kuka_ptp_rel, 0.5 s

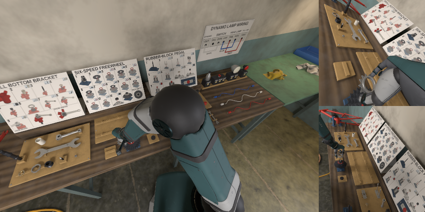R joints -58 28 126 -13 0, 309 434 108, 1 3 -100, 53 85 3, 35, tips 15 12 124, 15 78 125, 6 45 63. Torso joints 669. Base. Camera 17 181 796, 64 7 -77, 10 -99 0

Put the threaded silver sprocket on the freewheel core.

PTP_REL {A1 4.10, A2 -1.51, A3 3.73, A4 -2.06, A5 -0.28}
GRIP(19.6)
